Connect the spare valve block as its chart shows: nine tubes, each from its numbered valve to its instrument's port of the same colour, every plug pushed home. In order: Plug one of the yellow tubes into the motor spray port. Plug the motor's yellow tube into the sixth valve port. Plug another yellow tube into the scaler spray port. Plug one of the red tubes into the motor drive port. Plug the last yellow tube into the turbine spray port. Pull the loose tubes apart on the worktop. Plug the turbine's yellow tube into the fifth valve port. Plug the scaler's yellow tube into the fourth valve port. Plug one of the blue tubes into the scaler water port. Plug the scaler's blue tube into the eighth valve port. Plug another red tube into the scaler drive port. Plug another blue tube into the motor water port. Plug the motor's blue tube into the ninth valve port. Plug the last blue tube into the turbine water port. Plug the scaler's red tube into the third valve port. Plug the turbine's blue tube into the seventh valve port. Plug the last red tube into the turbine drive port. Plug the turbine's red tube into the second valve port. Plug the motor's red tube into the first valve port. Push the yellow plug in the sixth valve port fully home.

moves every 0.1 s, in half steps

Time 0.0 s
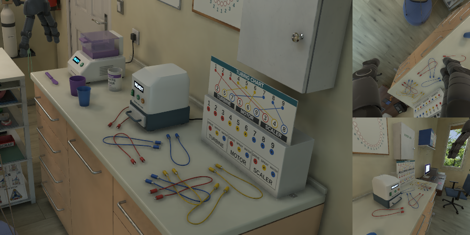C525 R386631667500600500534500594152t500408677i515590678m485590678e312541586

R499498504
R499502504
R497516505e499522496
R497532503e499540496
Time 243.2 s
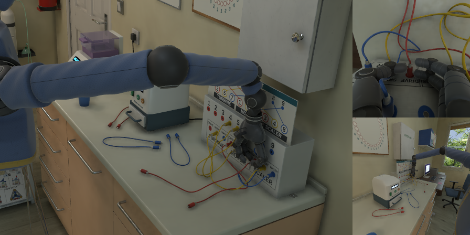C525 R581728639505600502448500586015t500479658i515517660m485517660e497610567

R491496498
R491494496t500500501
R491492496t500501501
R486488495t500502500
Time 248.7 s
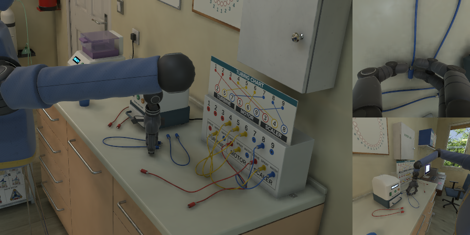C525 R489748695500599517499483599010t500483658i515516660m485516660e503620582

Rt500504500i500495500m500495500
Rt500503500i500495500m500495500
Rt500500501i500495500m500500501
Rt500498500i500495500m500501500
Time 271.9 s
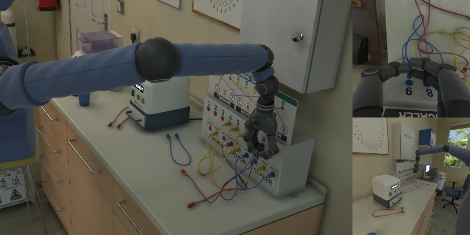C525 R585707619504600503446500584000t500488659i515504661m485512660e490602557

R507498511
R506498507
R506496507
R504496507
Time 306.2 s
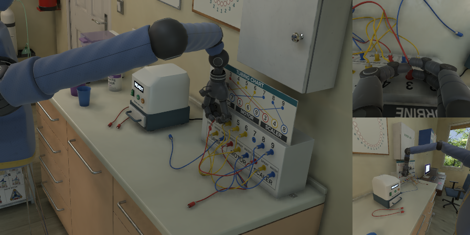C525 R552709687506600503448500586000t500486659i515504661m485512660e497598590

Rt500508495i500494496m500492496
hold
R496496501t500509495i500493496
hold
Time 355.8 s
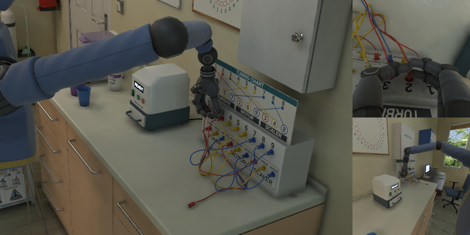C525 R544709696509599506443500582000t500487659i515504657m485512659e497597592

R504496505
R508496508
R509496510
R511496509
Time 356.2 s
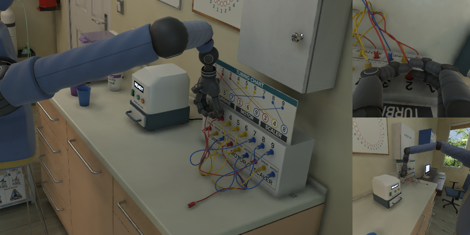C525 R546708697509599506442500582000t500487659i515504657m485512659e497597593

R508498508
R506496507
hold
hold
R499498502
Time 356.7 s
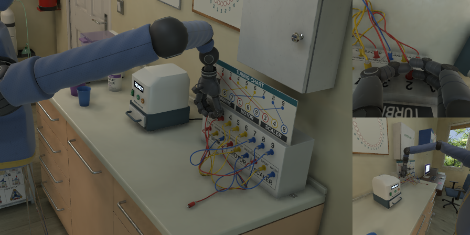C525 R546709697509599506443500582000t500488659i515504657m485512659e497598594

hold
hold
hold
R496496501500500500500
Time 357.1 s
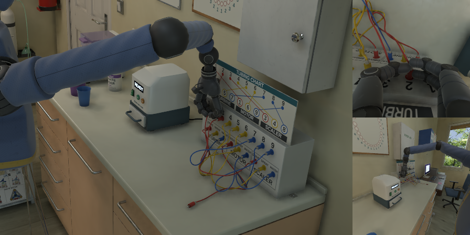C525 R546709697510599506443500582000t500487659i515504657m485512659e497598593

hold
hold
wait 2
R499496502t500513491i500495497m500488495
R504496505t500506495i500502499m500494497
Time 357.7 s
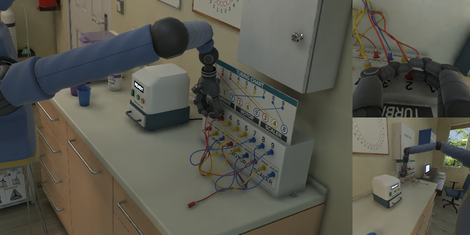C525 R546709697510599507443500582000t500487659i515504657m485512659e497598593

R506496507t500497499i500509502m500502500
Rt500494500i500512502m500504500
R505496505t500494500i500511503m500504501
Rt500495500i500506501m500504501
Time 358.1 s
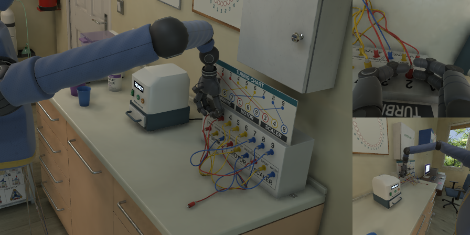C525 R547708698510599506443500582009t500484658i515515660m485515660e497598594

Rt500496501i500502501m500502501
Rt500496501
Rm500499500
R495498497i500499500
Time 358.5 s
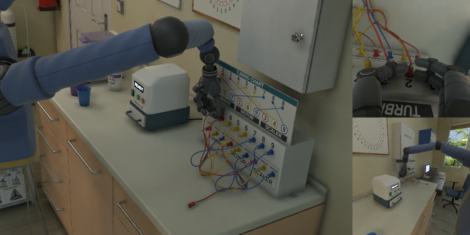C525 R547708698510599506443500582013t500482658i515517661m485517660e497597594

hold
R495498497t500497502
R493496498t500498502
R493492498
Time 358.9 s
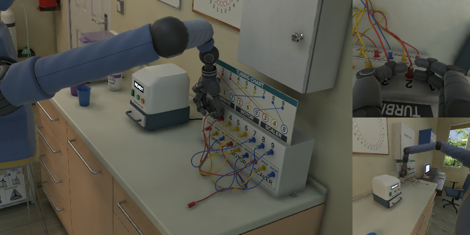C525 R546708697510599506443501582014t500480659i515516660m485516660e497597594

R491484496
R486474494500498500500t500501500
R479468483500490500500t500496499i500506500m500506500
R475468468501478502500
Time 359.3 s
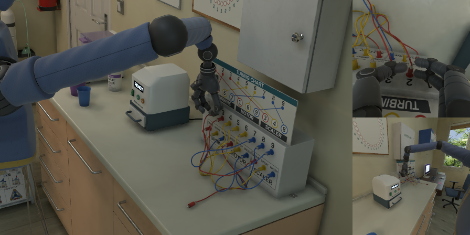C525 R544704695509599507440500580015t500479659i515517660m485517660e496595590

R475472447499460502500e483482445
R475480432498442501500e478482435
R476488420498430501500e476486426
R478498413497422503500e477494425
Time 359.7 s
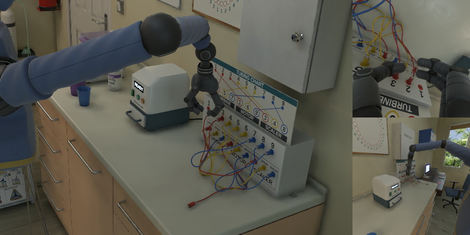C525 R539700680506599509413501549024t500476659i515522660m485522660e491590575

R480504412497418503500e478496434
R482512412496416501500e477496438
R480516412496416501500e478498442
R480522412496416499500e477498446
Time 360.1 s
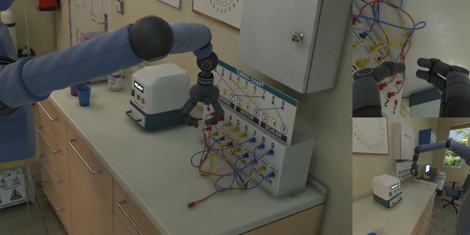C525 R535703661499600508401500488024t500476659i515522660m485522660e485589560

R480528410496416499500e477502448
R480530412496416499500e478504450
R482534412498414499500e479504452
R482536412498414499500
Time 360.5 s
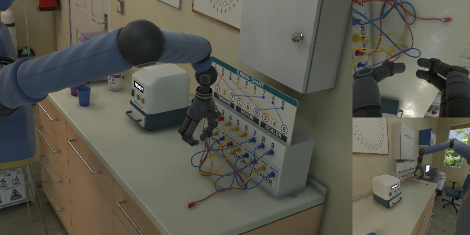C525 R532710640496600505428501431024t500476659i515522660m485522660e479589548

R480536412497416497500
R480536412497416497500e474510451
R480538412497416497500e474512451
R481538416499418496500e474514449
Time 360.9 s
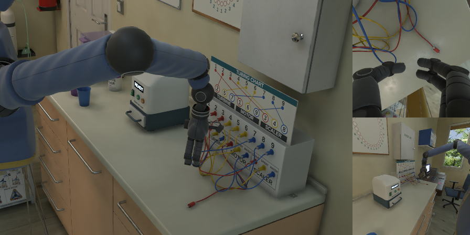C525 R528719620497600501484501401024t500476659i515522660m485522660e473591536

R483536415499420496500
R482536418499422496500e472538435
R482538420499422496500e471560425
R484542426499430498500e473574424
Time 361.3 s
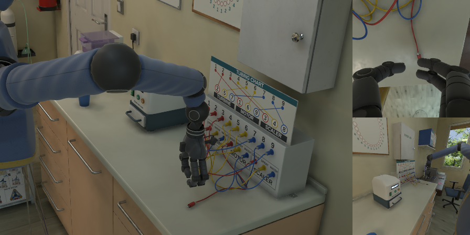C525 R525728602499600500544500410024t500476659i515522660m485522660e466598521

R488540441499444498500e478580434
R491536461499460498500e486576450
R492528479499478498500e493560469
R496520493e502548485
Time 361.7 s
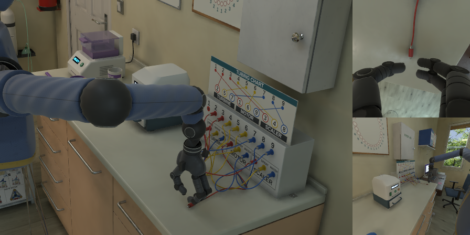C525 R523737592500600500569500428024t500476659i515522660m485522660e463613509

R498512501500498500500e504534493
Re500520494
hold
hold
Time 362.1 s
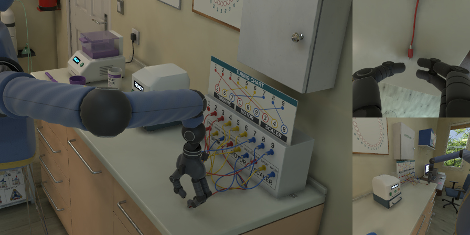C525 R523739591500600501570501429024t500476659i515522660m485522660e463618508

hold
hold
R502500508t500501500i500499500
R508504514t500504499i500497499m500498499
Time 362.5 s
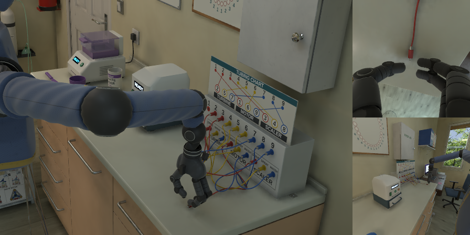C525 R524739592500600501570501429024t500476659i515522660m485522660e463618509

R519510524498498499500t500504500i500497500m500497500
R525514530t500503499i500497499m500497499e536512532
R523518531t500506498i500495498m500495498e531528523
R517520522500498500500t500500499i500499500m500499500e523524516
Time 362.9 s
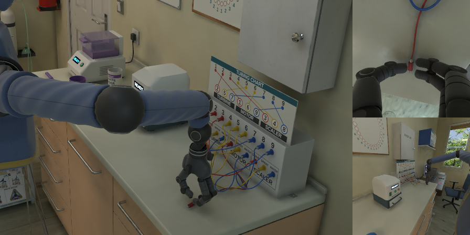C525 R529743598500600499571500429014t500482657i515518659m485518659e470619515

R508518512t500502499i500497499m500497499
R502516506t500497502i500502501m500501501
R499514502m500501501
R497512503
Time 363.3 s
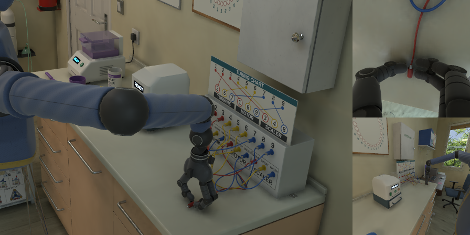C525 R530748599500600499571500430016t500480658i515519660m485518660e472621517

R497506503
R498500501
hold
Rt500506500i500495500m500495500
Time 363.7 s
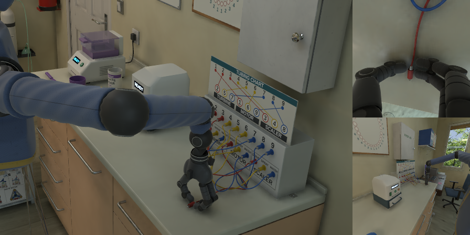C525 R530748599500600499571500430017t500479659i515519660m485519660e473622517

hold
Rm500495500
Rt500504500i500495500m500495500
Rt500498500i500495500m500500499
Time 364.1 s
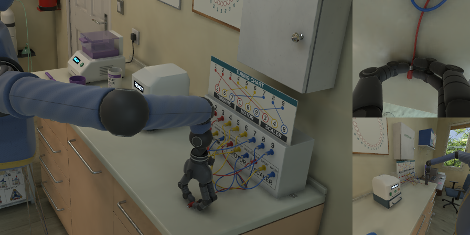C525 R530748599500600499571500430006t500485659i515513660m485514661e473622517

Ri500495500m500501500
Ri500495500
Ri500495500
Ri500495500
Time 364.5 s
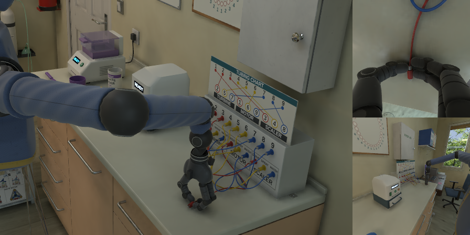C525 R530748599500600499571500430007t500482659i515508660m485515660e473622517

Ri500495500
Rt500504499i500498499m500497499
Rt500510495i500495496m500493496
Rt500515492i500491493m500489494
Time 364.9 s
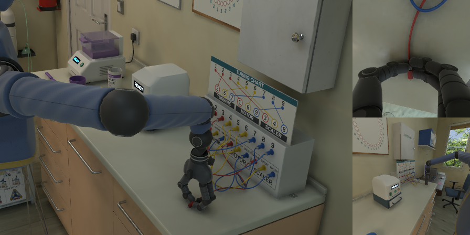C525 R530748599500600499571500430001t500485658i515505659m485513659e473622517

Rt500514492i500490493m500488494
Rt500510494i500493496m500491496
Rt500506497i500495498m500494498
Rt500503498i500497499m500497499
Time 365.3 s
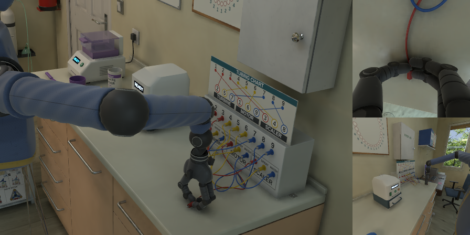C525 R530748599500600499571500430000t500487658i515505660m485512659e473622517

Rt500502499i500498499m500498500
hold
hold
R496494501
